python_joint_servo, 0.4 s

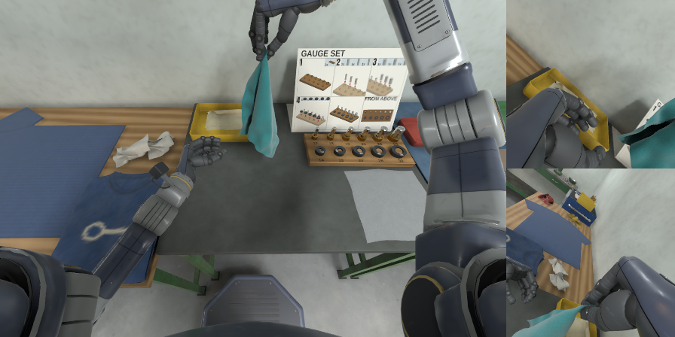R joints 23 94 -48 65 107 -85 -32, 538 -18 388, 5 30 -95, 17 94 30, 0, tips 12 39 125, 17 49 125, 4 48 126, -13 47 122, -28 49 109. L joints 103 32 -125 123 -8 -22 119, 474 96 169, 53 -83 -13, -84 -54 0, 28, tips 15 -27 124, 21 -69 125, 4 -72 125, -12 -70 122, -28 -73 109. Torso joints 571. Base. Head 0 54. Camera 106 0 582, 58 0 -81, 0 -100 0
right.servo_j([0.406, 1.640, -0.843, 1.130, 1.876, -1.476, -0.558])
right.gripper.move(0.000)
right.move_thumb(0.012, 0.039, 0.125)
right.move_index(0.017, 0.049, 0.125)
right.move_middle(0.004, 0.048, 0.126)
right.move_ring(-0.013, 0.047, 0.122)
right.move_little(-0.028, 0.049, 0.109)
left.servo_j([1.806, 0.558, -2.186, 2.151, -0.135, -0.381, 2.074])
left.gripper.move(0.028)
left.move_thumb(0.015, -0.027, 0.124)
left.move_index(0.021, -0.069, 0.125)
left.move_middle(0.004, -0.072, 0.125)
left.move_ring(-0.012, -0.070, 0.122)
left.move_little(-0.028, -0.073, 0.109)
torso.move(0.571)
base.move(0.000, 0.000, 0.000)
head.move(0.001, 0.950)

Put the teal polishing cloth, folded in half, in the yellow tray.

right.servo_j([0.405, 1.642, -0.842, 1.128, 1.876, -1.477, -0.559])
right.move_thumb(0.017, 0.063, 0.116)
right.move_index(0.019, 0.037, 0.120)
right.move_middle(0.005, 0.041, 0.122)
left.servo_j([1.736, 0.457, -2.162, 2.142, -0.287, -0.450, 2.167])
left.gripper.move(0.032)
left.move_thumb(0.015, -0.023, 0.125)
left.move_index(0.021, -0.071, 0.126)
left.move_middle(0.004, -0.071, 0.126)
